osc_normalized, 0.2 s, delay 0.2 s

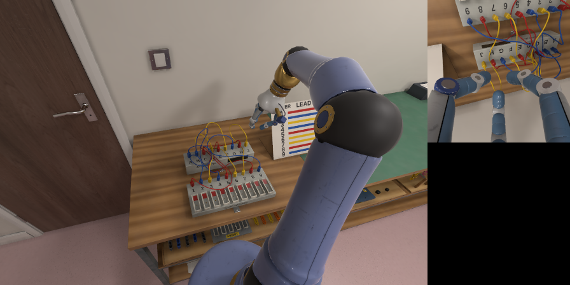R 519 -171 1068, 20 21 -96, 57 77 29, 25, tips 0 -21 147, 18 11 147, -18 10 147. Base. Head -15 44. Camera 19 130 1509, 70 -19 -69, -26 -97 0

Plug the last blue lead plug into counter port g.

[-0.185, -0.017, 0.037, 0.156, -0.135, -0.005, 0.64, 0.000, 0.000, 0.000, 0.000, 0.000, 0.000, 0.000, 0.000, 0.000, 0.000, 0.000, 0.000, 0.000, 0.000]
